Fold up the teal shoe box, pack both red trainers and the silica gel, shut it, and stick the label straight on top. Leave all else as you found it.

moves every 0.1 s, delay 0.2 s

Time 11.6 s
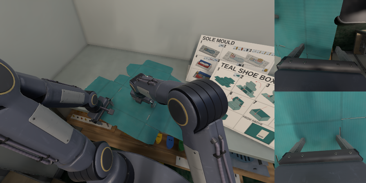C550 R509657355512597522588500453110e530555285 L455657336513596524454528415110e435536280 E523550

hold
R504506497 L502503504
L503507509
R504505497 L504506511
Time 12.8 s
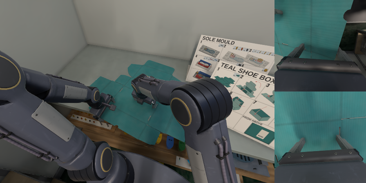C550 R509657355512597522588500452110e531554285 L457655341513596524454528415110e435536281 E523550

L508472513
L510472516
L512472519501500499500
L514475522502500499500
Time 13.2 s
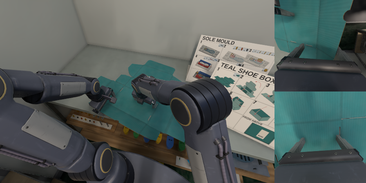C550 R510657355512597522588500452110e531554285 L460643346513596524454527416110e434535275 E523550

L515478524503500499500
L516483525503500498500
L517488527503499498500
L517495528503499498500
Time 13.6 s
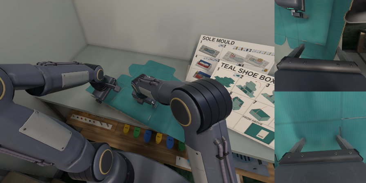C550 R510657355512597522588500452110e530554285 L465635356515595527454530416110e434536278 E523550

L517502529504500498500
L516508527
L514513524503500498500
L512516520503500499500
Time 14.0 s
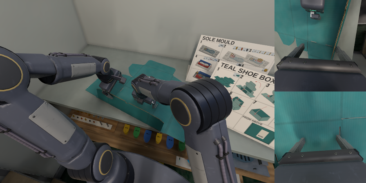C550 R509657355512597522588500452110e530554285 L471636367516594529455534417110e436537289 E523550

L510518517
L508518512
L505517508
L504516506
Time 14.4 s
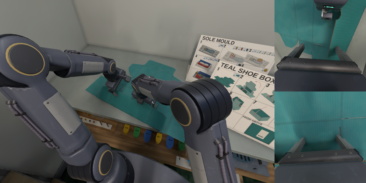C550 R509657355512597522588500452110e530555285 L475642374517594530455535418110e439539299 E523550

L503516505
L502514504
hold
hold
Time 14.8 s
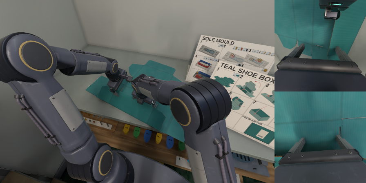C550 R509657355512597522588500452110e530555285 L475644375516594529455533417109e440540303 E523550

L501510502
hold
hold
hold
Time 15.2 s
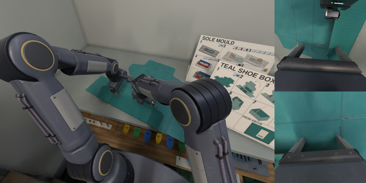C550 R509657355512597522588500452110e530555285 L476644375516594529455533417109e440540303 E523550

L500506499
L496495493502499499500
L491483485500498499500
L482473474494491502500
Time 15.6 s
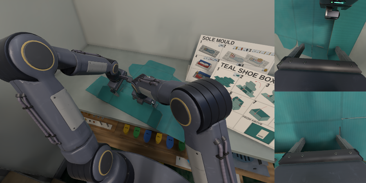C550 R509657355512597522588500452110e530554285 L475642374516594530455534417110e439540301 E523550

R501503498 L475468465487484505500
R501493498 L472468462482478506500
R500480499 L471471463480474506500
R499461500 L472478471484468504500
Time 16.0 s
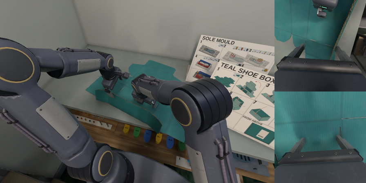C550 R509656354512597521588500452110e531554284 L466632362507598516471518406110e437537288 E523550

R500450498500502501460 L475485481489463502500
R504448490498509503460 L477492491494459501500
R509451481495516505460 L478495497497457500500
R513463472493521507500 L479498500499456500500
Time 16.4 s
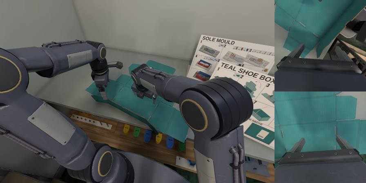C550 R510636352510598518584501445102e535548278 L454625354500600500530500405110e435536284 E523550

R516475467491525508469 L480498501500456500460
R516484465492527508500 L481498501501456500460
R515488465494529507500 L482499500501455499460
R511493466498529504500 L485501499502455497500
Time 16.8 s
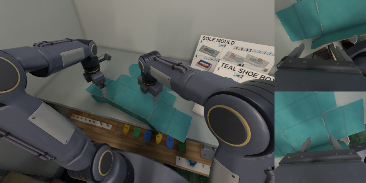C551 R516626341504600506563502422064e543541269 L447624355501600500575500434110e435536283 E523550

R508498469501530501500 L489503498504456496500
R504503471504529498500 L491504496505457495468
R503505472506529497500 L492504496505457495500
R503506472507529497500 L492504497505456494500
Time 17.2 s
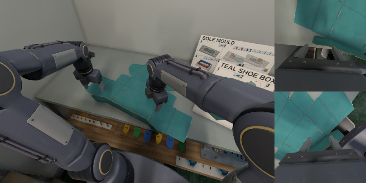C550 R519625327505600507520505402064e545536258 L441626354505600508600495500064e434536279 E523550

R503505472506529497500 L492504497506456494500
R503505472506529497500 L492504497506457495500
R503505472506529497500 L492503497505457495500
R504505472506529497500 L491503496505458495500
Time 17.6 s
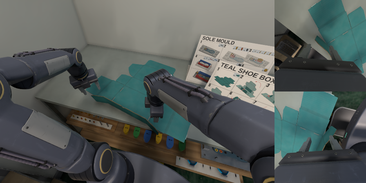C550 R520627317512599512484513402064e542533247 L438628354505598517584487552064e434535273 E523550

R503505474506527497500 L492503496505462495500
R503504478505522497500 L494503497504470496500
R502503484503516498500 L496501498502480497500
R502501491501509499500 L498500499501489499500
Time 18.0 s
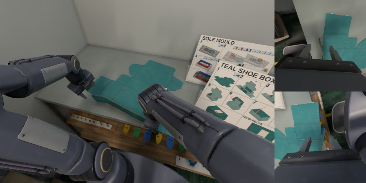C550 R521630306522597514447523418064e538533238 L434629353500597526541477588064e434535269 E523550

L500500499
hold
hold
hold
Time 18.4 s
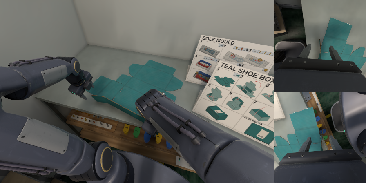C550 R522630305523597513443524421064e537533236 L434630353498597526535476590064e434535269 E523550

hold
hold
R501500498 L501500498
hold
L501499499
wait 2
R501512501501503501500 L503512503500498499500
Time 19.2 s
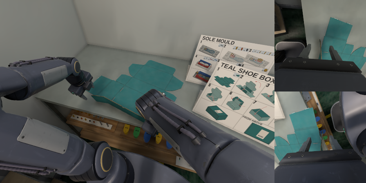C550 R522630305523597513443524421064e537533236 L434630352498597526535476590064e434535268 E523550

R502525503501506501500e475507507 L505525506499497499500
R502532504500507501500e466511509 L506532508499496499500
R501528503500506501460e470511509 L505527508500497499460
R502517501501504501460e482507506 L504517504500498500460
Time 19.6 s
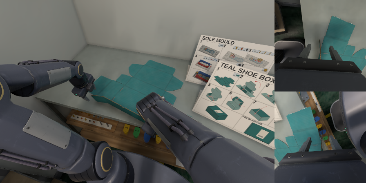C550 R522640306523597511437523426064e529535239 L436639355499597525531477592064e435535276 E523550

R502506500501502501460 L502506500500499500460
R501500498500500501460 L501499499
R500499498500500500460
R500499499500500500470 L500499499500500500460
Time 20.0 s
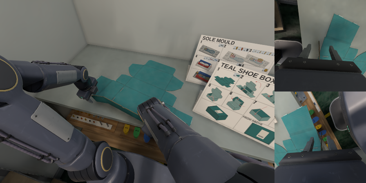C550 R522643306522597511435523428030e524537240 L436643356499597525530477592049e435536281 E523550

L500499499500500500465
hold
hold
hold
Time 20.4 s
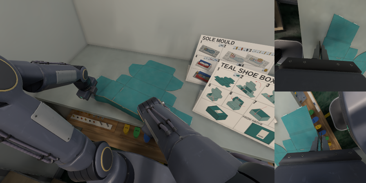C550 R522643306522597511435523428003e524537240 L436643356499597525530477592002e435536281 E523550

R501500500500498500500 L501499500500502501500
R505498505498489498500 L504497505500511503500
R509496511496479497500 L507495512500521506500
R511495517494470496500 L512495516500530507500
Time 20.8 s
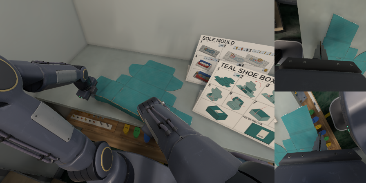C550 R523642307522597511439523424003e525537241 L436642357499597525536477590002e435536282 E523550

R510495521493465496500 L515495518501534508500
R508495525493460496500 L520495517501539508500
R505496529493457496500 L524495516500543509500
R500497531493453497500 L528496513500546509500
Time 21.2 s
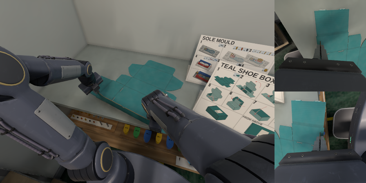C550 R527640317522597513493515401003e532536249 L443640366500597526581485556002e435537287 E523550

R495498531493452497500 L531498509500548508500
R489499530494449497500 L534498504501551507500
R484499528496448496500 L534498498502552506500
R478499523497447496500 L532498491503552505500
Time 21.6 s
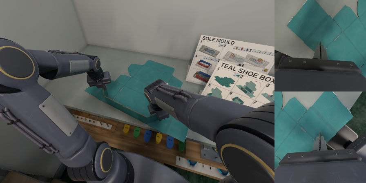C550 R524640330517597517560504420003e539537259 L455640369507597523599496490002e435538293 E523550

R474499518497448496500 L530499485503551505500
R471500512497448496500 L526499480503551505500
R471500506498451496500 L522500477503549504500
R472501500498452496500 L517500474503548504500
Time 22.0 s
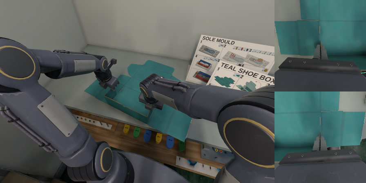C550 R515640337509597522596497474003e543540267 L466640364514597519573503431002e435538292 E523550

R473501496498454496500 L512501473502546504500
R476502493498457496500 L507501474502542504500
R480502490498461496500 L503501476502538503500
R483502488498466497500 L501501478502534503500
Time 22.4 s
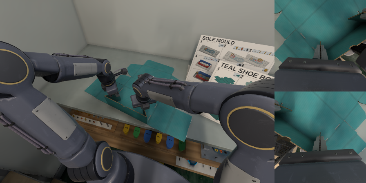C550 R503640336500597522592491538003e547542272 L471640354519598512516509402002e434537289 E523550

R487501488498472498500 L499501482501528503500
R493501492498483499500 L499500489500517502500
hold
R500500498500498500500 L500499498500502500500
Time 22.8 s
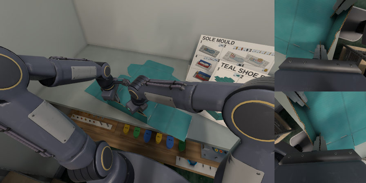C550 R498641333495598519570490570003e549543275 L471641347519598506478510403002e434537286 E523550

hold
hold
hold
hold
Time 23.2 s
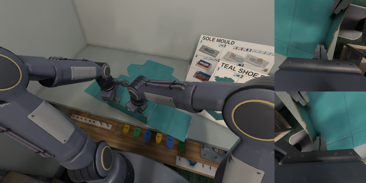C550 R498641332495598519570490571003e549543275 L471641347518598506477510403002e434537286 E523550

R502500499500501500500 L501499500500499500500
R506499503501511501500 L501498505500490498500
R512498507503522501500 L502497512500478497500
R518497508504533502500 L500496519500467495500
R522496507505539503500 L497495522500461494500
R526496504506544504500 L492495524500456493500
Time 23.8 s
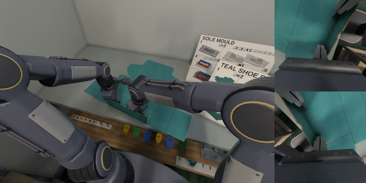C550 R502640335499597523587489548003e547542272 L471640352520597511505510401002e434537287 E523550

R528496501507546504500 L488495523500454492500
R528496496507544505500 L485495520500456492500
R526497493506542505500 L483496517500459492500
R522498491506536504500 L483497513500464493500
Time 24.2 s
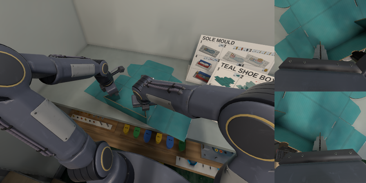C550 R511639337509596528600493493003e542539265 L467639361519596522559507420002e435537287 E523550

R517498491505529504538 L485497509500471494538
R510499494503517502500 L491498504500483496500
hold
hold
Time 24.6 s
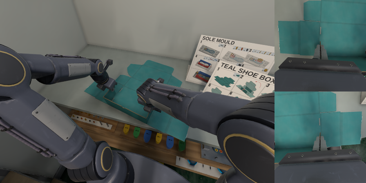C550 R519638334517594529584502446006e539537260 L460638366516594530590499457002e435537287 E523550

R500499498
hold
R500497498 L501497498
R499486496 L499486496
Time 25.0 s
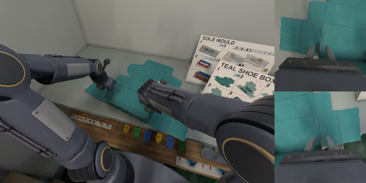C550 R519638333517594529584501446041e539537260 L460638366516594530591498458040e435537287 E523550

R500474493500500501534 L497474495500500500534
R508467489498500502500 L489467500497501501500
R520471487495499504500 L480471509494502502500
R537486485492498506500 L469486523490502504500
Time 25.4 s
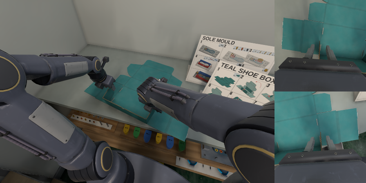C550 R519631332516594529584502446041e543535255 L459631365516594530591498458040e435536281 E523550

R552503483489497508500 L461503534487503505500e495514549
R558512483488496510500 L457511540486503505500
R558514483488496510500 L455514540486503505500
R550521483490497508500 L461521534489503505500
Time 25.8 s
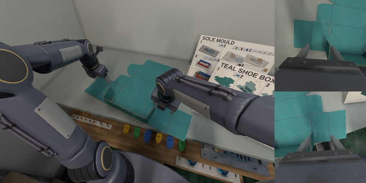C550 R536627326507598517586503448075e561533251 L445627376511598514589496454074e433541299 E523550

R544531484492498506500 L465531529491503504500
R531540487496499503500 L475539520495502503500
R520544490 L483544512
R512540492499500500500 L489540505
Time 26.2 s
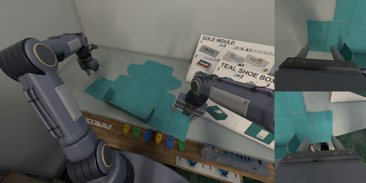C551 R556638320495600504587506451075e569535254 L429638390506600498587493452074e430554318 E523550

R508529495 L493529502
R504516497 L497515501
R502505498 L500504500
hold
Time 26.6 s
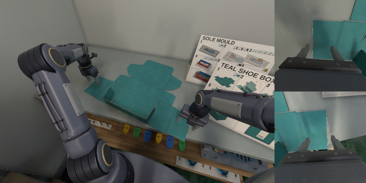C551 R561653317494600503587506451075e570538262 L425653392505600497587494451074e428560324 E523550

hold
hold
hold
R498505501501499500500 L500503496500499500500
R497510502 L501507494
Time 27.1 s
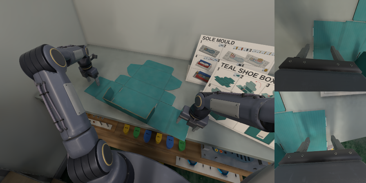C551 R561654317495600503587506451075e570538262 L425654392505600497587494451074e429560324 E523550

R496510502500499500500 L502509494500499500500
R496508502 L504509495
R494504503 L506505495
R493501503 L508501495
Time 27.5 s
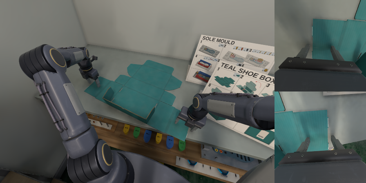C551 R559658318495600503588506452075e569539266 L425657391505600497588494453074e428560324 E523550

R494501503 L507500496
R497500501 L504499497
R498497501 L502496498
R498493501 L502492498
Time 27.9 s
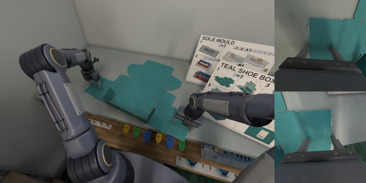C550 R557658319496600502588505452076e567540267 L427658390505600498588495453075e429559324 E523550

R498487501 L504487498
R497482501 L505482497
R494477502 L508477495
R491474504 L510474494
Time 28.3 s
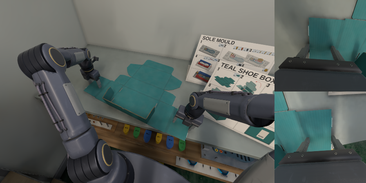C551 R557653319495600502588505452076e568538264 L427653389505600498588495453076e430557322 E523550

R487472506 L514472492
R484472509 L518473490
R481474510 L521475488
R478477512 L524477487
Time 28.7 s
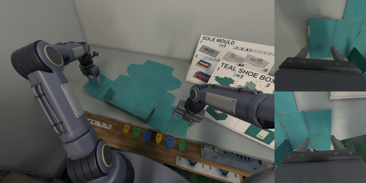C550 R554644321496600502588505452076e567536259 L430644388504600498588495453076e431552317 E523550

R476482512 L525482486
R477486512 L524486486
R482491509 L519491489
R490496505 L511495493
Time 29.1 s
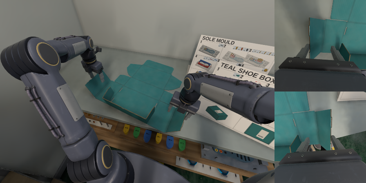C550 R545635326496600502588505452075e563536260 L439635383504600498588495453075e434547311 E523550

R501501498 L500500500
R511505493 L490505505
R521511488 L480511510
R524512487500500501466 L478512512500500500466
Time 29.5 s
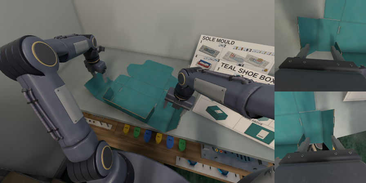C551 R544635327495600503588506452075e564536259 L441635382505600497588494453074e434547311 E523550

R517501495 L489501511
R506488510501500500500 L506488510
R502486530501500500500 L526485517500500499500
R504492547501500501500 L540492528
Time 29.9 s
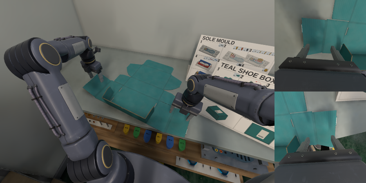C550 R550636326494600503588507452059e567536258 L436636387505600497588494453059e433550315 E523550

R507497557 L547497535499500499500
R506499557501500502500 L547498535499500498500
R505508549 L541507529
R504520541 L535519524
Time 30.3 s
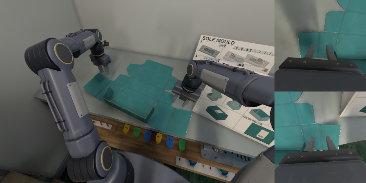C551 R552634345493600504588508452041e564543274 L451634399507600496588492453040e441557327 E523550

R502533525 L521532514
R500539510 L509539505
R499535501 L502535499
R500528499501500501500 L501528498
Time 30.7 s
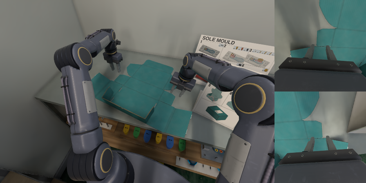C551 R553644359492600504587509452041e563553286 L463643408508600495588491453040e446566335 E523550

R501516499 L501515498
R501505498
L500499499
L500499499
